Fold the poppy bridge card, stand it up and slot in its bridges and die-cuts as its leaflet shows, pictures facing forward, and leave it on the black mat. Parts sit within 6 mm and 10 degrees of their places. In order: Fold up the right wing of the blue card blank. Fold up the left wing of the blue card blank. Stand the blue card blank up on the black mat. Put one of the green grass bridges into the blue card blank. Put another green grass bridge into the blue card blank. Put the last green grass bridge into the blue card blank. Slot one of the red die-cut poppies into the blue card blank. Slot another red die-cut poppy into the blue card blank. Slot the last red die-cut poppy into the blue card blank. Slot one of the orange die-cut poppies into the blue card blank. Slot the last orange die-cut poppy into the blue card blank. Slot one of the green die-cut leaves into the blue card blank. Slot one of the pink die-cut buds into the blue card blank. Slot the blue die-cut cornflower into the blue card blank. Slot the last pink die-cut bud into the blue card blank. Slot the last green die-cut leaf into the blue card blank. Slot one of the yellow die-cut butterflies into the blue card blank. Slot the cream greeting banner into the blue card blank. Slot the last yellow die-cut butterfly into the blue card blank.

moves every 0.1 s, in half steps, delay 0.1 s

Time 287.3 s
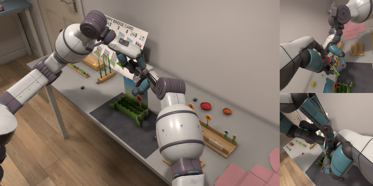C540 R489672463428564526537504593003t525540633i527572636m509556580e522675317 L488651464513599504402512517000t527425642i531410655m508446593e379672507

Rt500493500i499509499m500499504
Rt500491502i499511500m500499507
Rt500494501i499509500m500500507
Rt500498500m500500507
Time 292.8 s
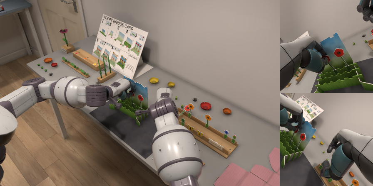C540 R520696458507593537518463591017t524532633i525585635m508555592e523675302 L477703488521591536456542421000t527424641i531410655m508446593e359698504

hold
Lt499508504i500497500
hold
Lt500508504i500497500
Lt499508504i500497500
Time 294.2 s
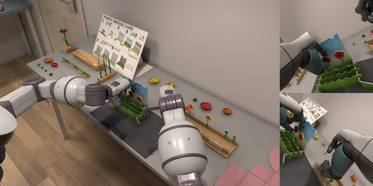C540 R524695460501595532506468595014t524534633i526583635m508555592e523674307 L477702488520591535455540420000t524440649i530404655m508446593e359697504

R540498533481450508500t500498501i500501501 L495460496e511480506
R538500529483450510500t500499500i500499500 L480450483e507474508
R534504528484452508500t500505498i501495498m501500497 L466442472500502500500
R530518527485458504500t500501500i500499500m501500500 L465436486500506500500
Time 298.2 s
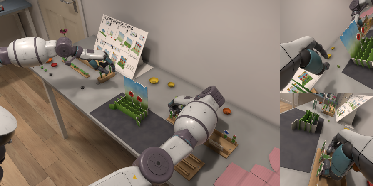C540 R538730473477597498444488582011t524536632i526580635m509555593e502677368 L447693531535594507408535485000t524441649i530404655m508446593e294653497

Ri501495500
Rt500501501i501495500
Rt499501501i500495500
Rt500498501i500499500
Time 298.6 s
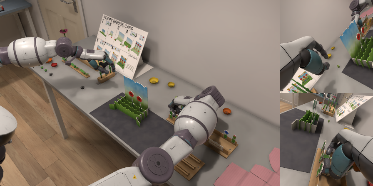C540 R538730473477597498444488582004t524539632i527574636m509555593e502677368 L447693531535594507408535485000t524441649i530404655m508446593e294653497

Rt500501500i500498499m499500498
Rt500502499i500497498m500499496
hold
Rt500504499i501496498m500500496
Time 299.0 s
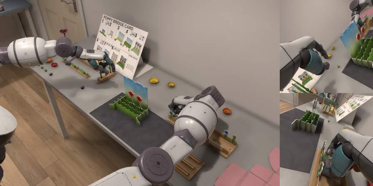C540 R538730473477597498444488582003t524539632i527572635m509554590e502677368 L447693531535594507408535485000t524441649i530404655m508446593e294653497

Rt500504500m500500496
Rm500500496
Rm500500496
R502506501m500500496
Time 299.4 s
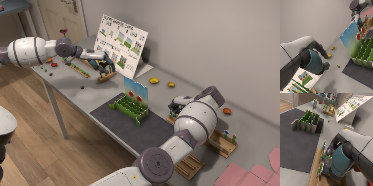C540 R538730473477597498444488582002t524540632i527572635m509554586e502677367 L447693531535594507408535485000t524441649i530404655m508446593e294653497

R505502506e491484516
R507496510m500500496e483472530
R507490508e487476528
R505486504e493482512
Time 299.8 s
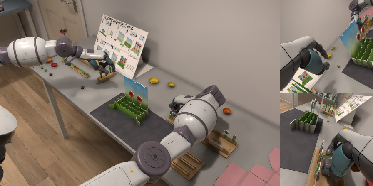C540 R539729475476597499444487582002t524540633i527571635m509554581e501674371 L447693531535594507408535484000t524441649i530404655m508446593e294653497

R507472500t500504499i500496499m500502498
R510454500
R508446499t500502499i500497499m500501500
R506442499498500499500t501500500i500498499m500499503
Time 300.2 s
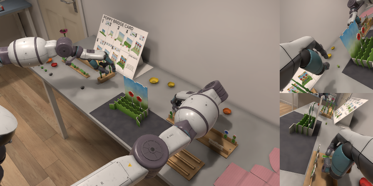C540 R541722475476597499444487582001t524542632i527571636m509556578e499669374 L447693531535594507408535485000t524441649i530404655m508446593e294653497

R504446501m500499504
R502454501m500499504
R500474500t500501500m500500503
hold
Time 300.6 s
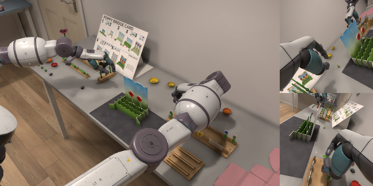C540 R541711475477597498444488582001t525541632i527571636m509555583e499662375 L447693531535594506408535485000t524441649i530404655m508446593e294653497

R500500500
R500500500
R498496499
R488480489500500503500
R478464479501500506500
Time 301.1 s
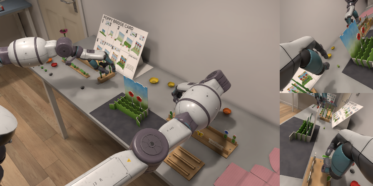C540 R541710475477597498444488582001t525541632i527571636m509555584e500662374 L447693531535594506408535485000t524441649i530404655m508446593e294653497

R470460470501500506500e553514417
R460464463501500508500i501497499m500500501e551514413
R452476457502500511500t500502500i501497498m500499500
R451488453504500515500i501496498m500500499
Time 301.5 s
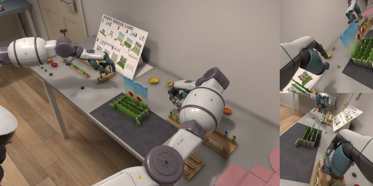C540 R535702469474596498444486582001t525541632i527571636m509555584e510665357 L447693531535594506408535485000t524441649i530404655m508446593e294653497

R452498451504500515500m500500497
R452502451504500515500t500503499m500500497
R451500453504500515500m500501497e520536430
R449500451502500517500t500504499i500495498m500501497e516532432
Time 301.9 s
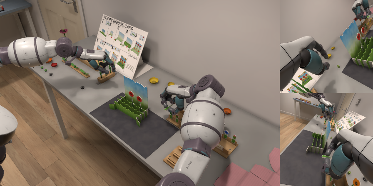C540 R523701459465594501446480582001t525542632i527570636m509555582e517674339 L447693531535593506408535485000t524441649i530404655m508446593e294653497

R451506453502500517500e511536436
R452512454504498515500e506542439
R455524456502498514500e502544444
R459538462502500511500e500544450
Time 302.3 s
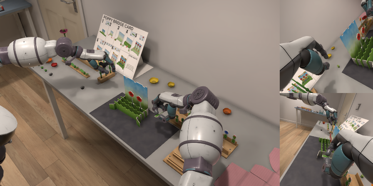C540 R512702449456590503448472581000t524542632i527570636m509556579e520681325 L447693531535593506408535485000t524441649i530404655m508446593e294653497

R467552470501500508500t500503500i501495497e496544459
R475562476501500506500e493542470
R480566483t500502500i501496498m500500501e491540476
R484566485500500503500t501501500i501497498m500499502e491538478
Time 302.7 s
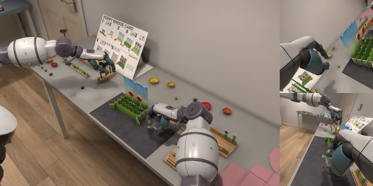C540 R504712442452587504450469581000t524542633i527570636m509556579e519690315 L447693531535594506408535485000t524441649i530404655m508446593e294653497

R487560488500498503500t500501500m500499504e491534486
R492554491m500499504e492528491
R495542496499500502500m500500503e494520495
R498534499e494516498
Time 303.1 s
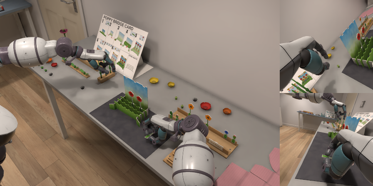C540 R501725440450587504450468580000t524542633i527570636m509555583e517697312 L447693531535594506408535485000t524441649i530404655m508446593e294653497

R500518500e496508499
hold
Rm500500501
Ri500496498
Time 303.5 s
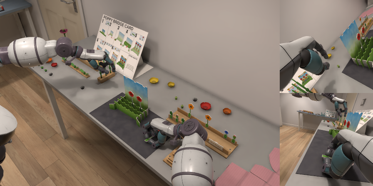C540 R501729439450586503450468581000t524542633i527571636m509555584e516699312 L447693531535594507408535485000t524441649i530404655m508446593e294653497

R500504500m500500499
Ri500498499m500500499
Rt500499500i501500500
Ri500501500
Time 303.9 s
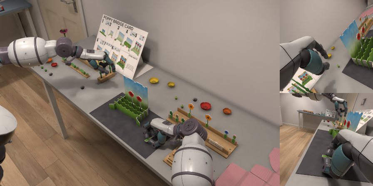C540 R501729439450587503450468581000t524543633i527571637m509555584e516699312 L447693531535594506408535485000t524441649i530404655m508446593e294653497

Rt500498500
Ri500502499
Rt500496500i500503499
R500504500t500492501i500506500m500500502
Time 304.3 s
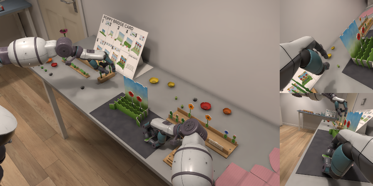C540 R501729439450587503450468581001t525542632i527572637m509555584e516699312 L447693531535594506408535485000t524441649i530404655m508446593e294653497

Rt500486503i499510500m500500505
Rt499485501m500500507
Rt499485502i499505499m500500506
Rt498488501
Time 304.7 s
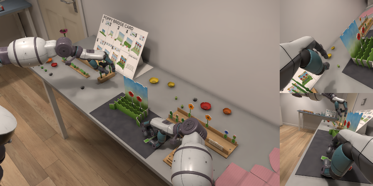C540 R501729440450587503450469581013t525534632i526582636m509555590e517698313 L447693531535594507408535484000t524441649i530404655m508446593e294653497

Rt498489501m500500502
hold
Rt497492501
Rt497493501
hold
Rt497494501
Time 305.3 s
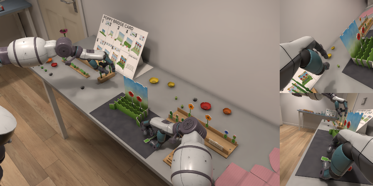C540 R501728440451587502450470581018t525530632i526583635m509555592e517698313 L447693531535594506408535485000t524441649i530404655m508446593e294653497

hold
Rt497494500
Rt496494500
Rt496495500
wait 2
R502510497503500502500t496493500
hold
Rt496491501
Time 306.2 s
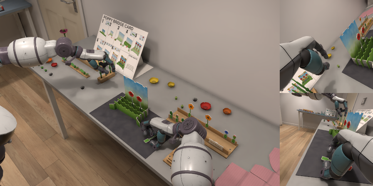C540 R500728440451587502450469581017t524531630i526583635m509555592e517698312 L447693531535594506408535485000t524441649i530404655m508446593e294653497

R504512498t497491501
hold
Rt498491501
Rt497491502
hold
Rt497491502
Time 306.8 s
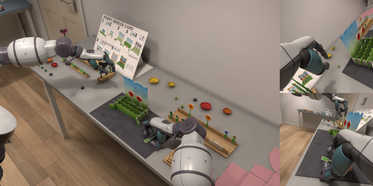C540 R500729440451587502450469581020t524528631i526583635m509555592e517698312 L447693531535594506408535485000t524441649i530404655m508446593e294653497

Rt499491502
Rt500493501
Rt502493501
Rt501494500
hold
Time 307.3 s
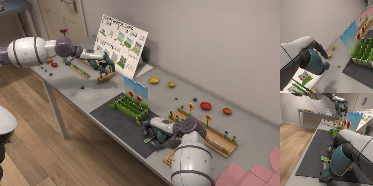C540 R501729440451587502449470581021t526526632i526583635m509555592e517698313 L447693531535594506408535485000t524441649i530404655m508446593e294653497

Rt499491502
R501510496t500493501
Rt499491502
Rt500494500
Rt499494500
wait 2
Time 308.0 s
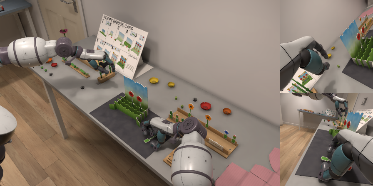C540 R501729440451587502449470581023t527525632i526583635m509555592e517698313 L447693531535594506408535485000t524441649i530404655m508446593e294653497

Rt500494501
Rt499494501
Rt500494500
Rt499494500
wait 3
Rt500494501
Rt501494501
hold
R500502497t502494501
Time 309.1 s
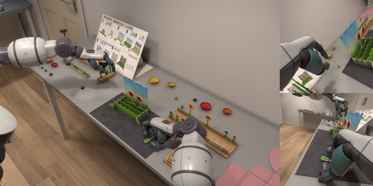C540 R501729440451587502449469581023t527525632i526583635m509555592e517698313 L447693531535594506408535485000t524441649i530404655m508446593e294653497

R500492497t501495500
R501476498t500496500
R501460498t497504500
R500454500t496509500e508478496
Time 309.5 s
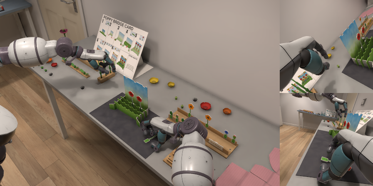C540 R501726439450587503450469581028t528520633i526583635m509555592e517698312 L448693531535594506408535485000t524441649i530404655m508446593e295653497

R497456500t497512500
R500470500t498510499
R501486498
hold
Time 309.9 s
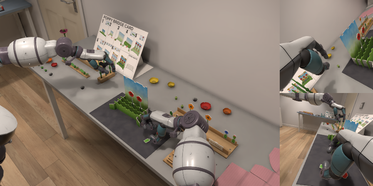C540 R501717439450587503450468581017t524531633i526583635m509555592e518694312 L447693531535594506408535485000t524441649i530404655m508446593e294653497

Rt500501501
Rt500496501i500499500
R496504502497500480500t500499501
R492510504494500455500t500499500
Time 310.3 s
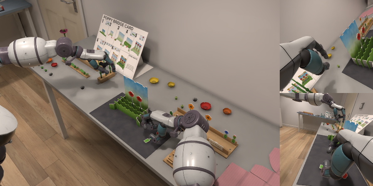C540 R501718439451587503450469581015t524532633i526582635m509555592e518694312 L447693531535594506408535485000t524441649i530404655m508446593e294653497

R488510503493500440500t500504499i500496498m500500499e519428494
R486512502493500437500t500501500i500499500m500500501
R492506501495500454500t500502500i500498500m499500500
Ri500502501m500500501
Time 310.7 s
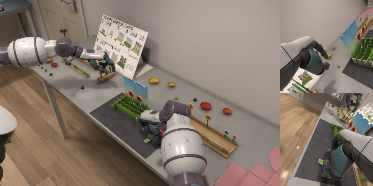C540 R500721440492600497442497581012t524534633i526580635m509554592e522681311 L447693531535594506408535485000t524441649i530404655m508446593e294653497

R500502500501500496500
hold
R500500500
R500498500
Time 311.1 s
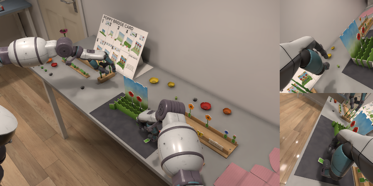C540 R500721440496600497442500582012t524535633i526582635m509554593e522678312 L447693531535594506408535485000t524441649i530404655m508446593e294653497

hold
R500506500
R501524498
R501538498
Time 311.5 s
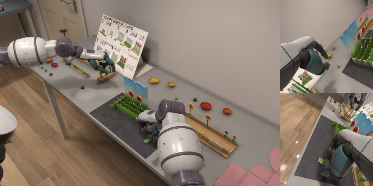C540 R500722440496600497442500582012t524535633i526582635m509554593e522678311 L447693531535594506408535485000t524441649i530404655m508446593e294653497

R501542498
R500538500e498512496
R498532499
R498524499
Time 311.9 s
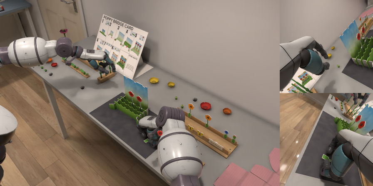C540 R500731439496600497442500582012t524535633i526582635m509554593e521683311 L447693531535594506408535485000t524441649i530404655m508446593e294653497

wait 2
Rt500499501
hold
Rt500502501i499499501
R500504500t500504500i500496501
R500500500
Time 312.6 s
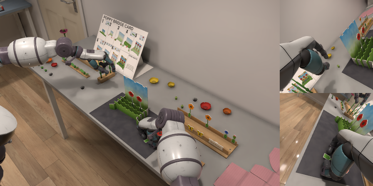C540 R500732439496600497442500582011t524536633i526581635m509554593e521683311 L447693531535594507408535485000t524441649i530404655m508446593e294653497

Rt500503500i500495500
R501502498t500502500i500495500
Ri500495500
Rt500502500i500496500
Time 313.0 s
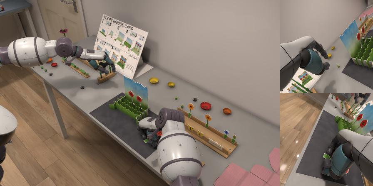C540 R500732439496600497442500582005t524540633i527575635m509554593e521683311 L447693531535594506408535485000t524441649i530404655m508446593e294653497

Rt500503500i500495500
Rt500499500i500499500
Rt500501499i500499499m500500498
Rt500502498i500498498m500499496
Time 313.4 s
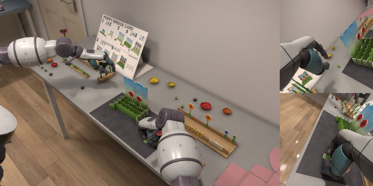C540 R500732439496600497442500582003t524540633i527573635m509554593e521683311 L447693531535594506408535485000t524441649i530404655m508446593e294653497

Rt501504499i501497499
Rm500500496
Rm500500496
Ri500497499m500500496
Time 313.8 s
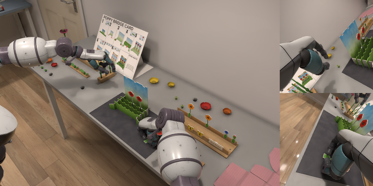C540 R500732439496600497442500582001t524541633i527572635m509554588e521683311 L447693531535594506408535485000t524441649i530404655m508446593e294653497

Rt500503499m500500496
hold
hold
R498496499m500501498
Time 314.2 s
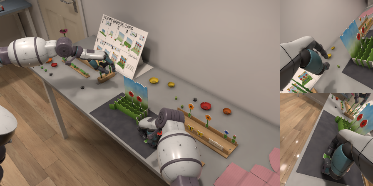C540 R500732439496600497442500582001t524541633i527572635m509554584e521683311 L447693531535594506408535485000t524441649i530404655m508446593e294653497

R497492500
R497488500
R500484500t501503499
R502470501i501497499
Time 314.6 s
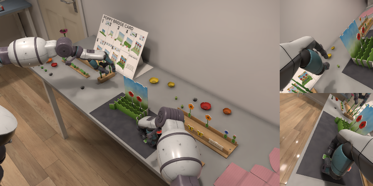C540 R500730439496600497442500582001t524542633i527571635m509555582e521683311 L447693531535594506408535485000t524441649i530404655m508446593e294653497

R502456501t501504499m500500499
R502444501m500500498e506466505
R502442501499500502500i500496499
R500446500m500501498
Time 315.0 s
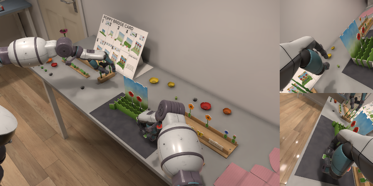C540 R500718440496600497442500582000t524542633i528571635m509555580e523676311 L447693531535594506408535485000t524441649i530404655m508446593e294653497

R500454500t500504498
R500472500
hold
hold
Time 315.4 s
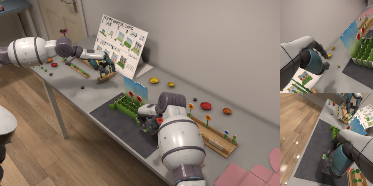C540 R500711440496600497442500582001t524542633i527571635m509556579e523674312 L447693531535594506408535485000t524441649i530404655m508446593e294653497

hold
R504480511509494474500 L518486479496496499500
R508460519519490452500e506450495 L538470459490492497500
R507448520523486442500 L549460445485488496500
R508452519523486440500 L558456436485484496500
